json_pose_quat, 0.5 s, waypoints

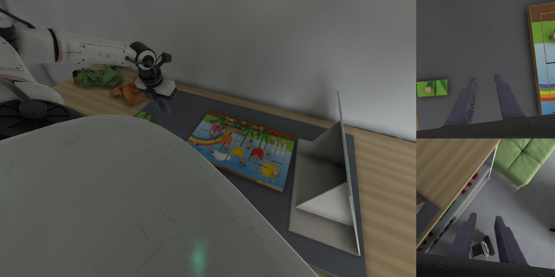R 360 -271 305, 22 -12 -97, -49 -87 0, 34. L 330 645 80, 22 12 -97, 51 -86 1, 34. Base. Head 55 47. Camera 116 65 570, 39 56 -73, 82 -57 0
{"right": {"position": [0.360, -0.271, 0.305], "rotation": [0.030, 0.959, -0.253, 0.121], "gripper": 0.034}, "left": {"position": [0.330, 0.645, 0.080], "rotation": [0.031, -0.956, -0.263, -0.124], "gripper": 0.034}, "base": [0.000, 0.000, 0.000], "head": [0.961, 0.819]}

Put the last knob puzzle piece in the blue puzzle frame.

{"left": {"position": [0.270, 0.747, 0.065], "rotation": [0.023, -0.937, -0.341, -0.064]}}
